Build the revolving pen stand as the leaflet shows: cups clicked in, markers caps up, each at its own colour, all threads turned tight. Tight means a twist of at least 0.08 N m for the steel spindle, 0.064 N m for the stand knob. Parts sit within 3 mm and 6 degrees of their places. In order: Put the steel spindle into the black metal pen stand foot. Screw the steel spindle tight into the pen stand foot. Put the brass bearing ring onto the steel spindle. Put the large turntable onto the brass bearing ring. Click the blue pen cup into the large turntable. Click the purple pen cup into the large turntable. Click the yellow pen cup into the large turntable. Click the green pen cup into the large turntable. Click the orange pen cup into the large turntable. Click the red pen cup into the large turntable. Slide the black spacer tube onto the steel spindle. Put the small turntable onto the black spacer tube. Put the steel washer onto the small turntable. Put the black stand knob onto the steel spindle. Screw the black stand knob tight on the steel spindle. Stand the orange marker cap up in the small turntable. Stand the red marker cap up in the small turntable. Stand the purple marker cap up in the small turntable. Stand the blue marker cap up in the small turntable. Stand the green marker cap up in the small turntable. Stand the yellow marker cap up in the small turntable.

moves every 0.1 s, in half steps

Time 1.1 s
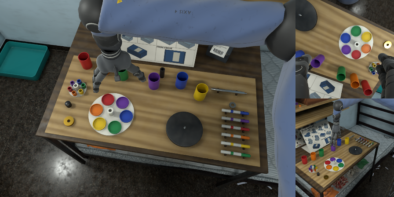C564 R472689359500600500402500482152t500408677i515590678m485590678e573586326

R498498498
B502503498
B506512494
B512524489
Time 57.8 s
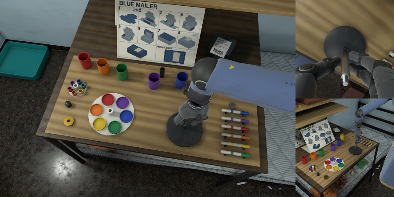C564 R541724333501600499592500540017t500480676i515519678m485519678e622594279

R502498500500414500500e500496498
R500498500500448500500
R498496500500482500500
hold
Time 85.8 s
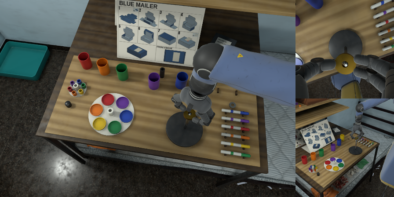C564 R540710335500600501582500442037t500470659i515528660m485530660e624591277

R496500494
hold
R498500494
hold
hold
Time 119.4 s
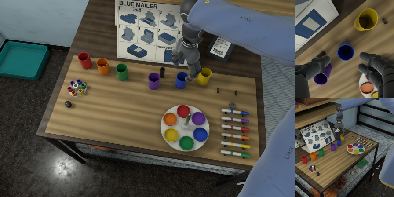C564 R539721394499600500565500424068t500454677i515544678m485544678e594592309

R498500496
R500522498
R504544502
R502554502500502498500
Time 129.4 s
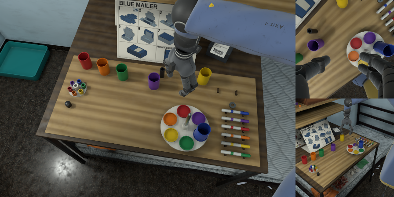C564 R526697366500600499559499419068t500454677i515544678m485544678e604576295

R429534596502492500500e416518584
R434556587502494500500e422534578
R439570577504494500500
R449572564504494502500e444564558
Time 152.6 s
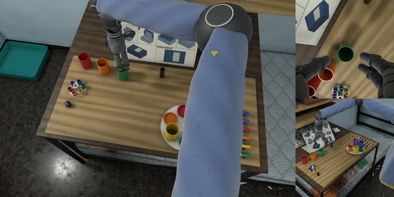C564 R466721408500600500535500406068t500454676i515545678m485544678e540598336

R498544494502502500500
R498556496
R500554496
R498544496
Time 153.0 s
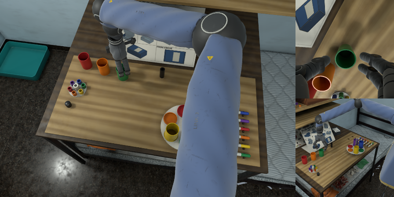C564 R466733407500600500534500406068t500454676i515545678m485544678e540605337

R498530498
R498514498
hold
hold
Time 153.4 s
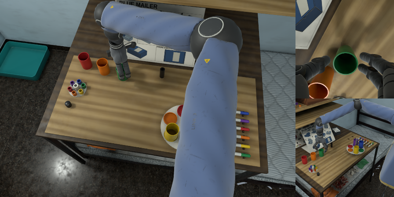C564 R466737407500600501534501406068t500454676i515545678m485544678e539608337

hold
hold
hold
R498496496
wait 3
Rt500505501i500495501m500495500
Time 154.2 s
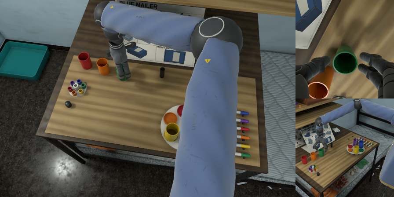C564 R466737407500600501534501406068t500454676i515545678m485544678e539608337

hold
Rt500505500i500495500m500495500
Rt500505500i500495500m500495500
Rt500505500i500495500m500495500
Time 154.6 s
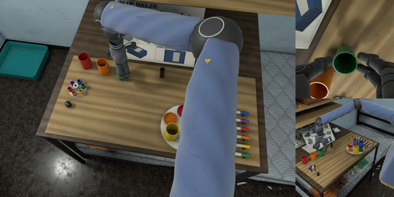C564 R466737407500600501534501406055t500461677i515538678m485538678e539608337

Rt500505500i500495500m500495500
Rt500505500i500495500m500495500
Rt500501500i500499500m500494500
Rt500504499i500497499m500497499
Rt500511497i500492498m500493498
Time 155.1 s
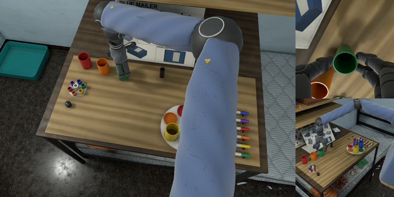C564 R466737407500600501534501406049t500463677i515535678m485534679e539608337

Rt500518495i500487497m500489497
Rt500519495i500486497m500487497
Rm500486497
Rt500518495i500485497
R498496498
hold
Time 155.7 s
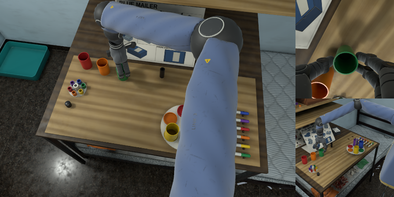C564 R466737407500600501534501406046t500465676i515535678m485534678e539608337

R498482498e494488500
R500460496
R505432488500502500500
R516412475500506500500
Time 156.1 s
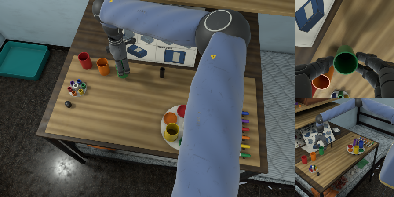C564 R467727405500600501533501406046t500465676i515534678m485534678e541602336

R531402462500512498500
R540398449498514498500
R544396443498514500500
R546400438498514500500e569444463
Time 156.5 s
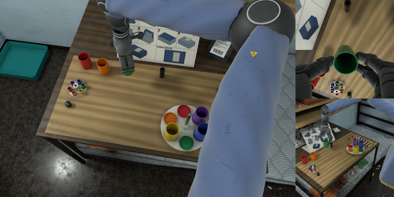C564 R476705394500600502523502403046t500465676i515534678m485534678e556590330

R547402436498514500500
R547402436498514498500
R555412430496516498500
R562430419496516500500
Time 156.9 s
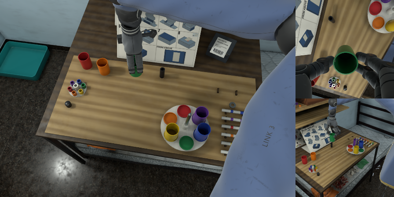C564 R488686380500600502512502401046t500465676i515534678m485534678e573579320

R570452413498514500500e578458438
R573474408498514498500e573456434
R573486404496514498500e581482434
R575496402496514500500e589506431
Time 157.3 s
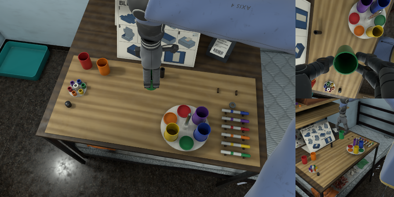C564 R504680360500600502501502400046t500466676i515535678m485534678e591571305

R579500402496514500500e591516427
R579500402498514500500e588520421
R577498402498514498500e584524420
R577498400496516498500e582526414
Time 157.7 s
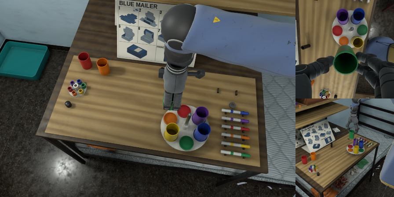C564 R522681339500600502490502401046t500465676i515535678m485534678e611575287

R575500402496516500500e579530408
R577510402498514500500e577538402
R568534413498514498500e568538413
R549572434498516498500e544546445
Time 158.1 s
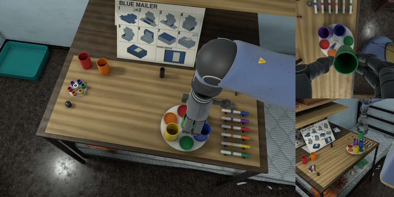C564 R538687319500600501479501402046t500466676i515535678m485534678e627581267

R527600462498514498500e526552478
R509612485498514500500e510554503
R500610496498514500500
R500598498500510500500
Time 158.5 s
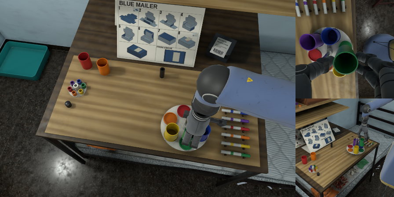C564 R540711316500600499469499405046t500466676i515535678m485534678e630592267

R500582496502508500500
R498562496e501530508
R498540496
R498516498
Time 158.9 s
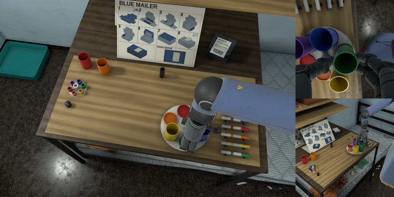C564 R541724316501600500466500406046t500466676i515535678m485534678e629599271

hold
hold
hold
R498498498
R496504498
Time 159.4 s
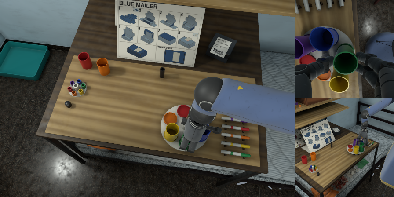C564 R541724316500600500466500406046t500466676i515535678m485534678e629599271

R496508498498500502500
R498508498
R500508498
R498508498
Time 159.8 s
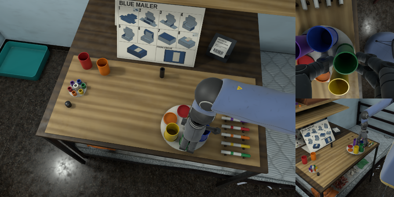C564 R540727316499600499466499406046t500466676i515535678m485534678e629601271

R498506498
R498508498
R498508498
R498508498
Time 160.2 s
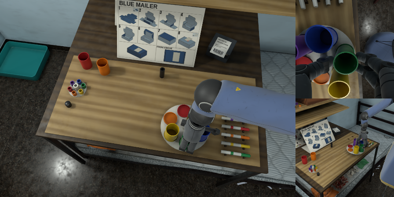C564 R540729316499600499466499406046t500466676i515535678m485534678e629602272

R498510498
R498498498
R498496500
hold
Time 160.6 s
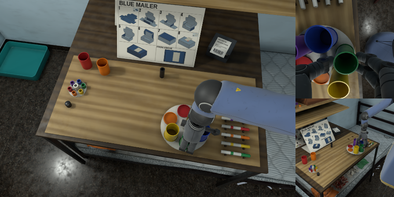C564 R540729316499600499466499406046t500466676i515535678m485534678e629602271

hold
hold
hold
R498496498
hold
R498498498
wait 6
Rt500510498i500490498m500491498
Rt500502500i500498500m500498500
R498500498t500499500i500501500m500501500
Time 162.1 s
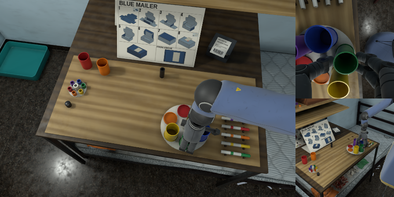C564 R540728316499600499466499406047t500465676i515535678m485534678e629602271

Rt500498500i500503500m500503500
Rt500497500i500503500m500504500
Rt500494500i500506500m500506500
Rt500492500m500506500
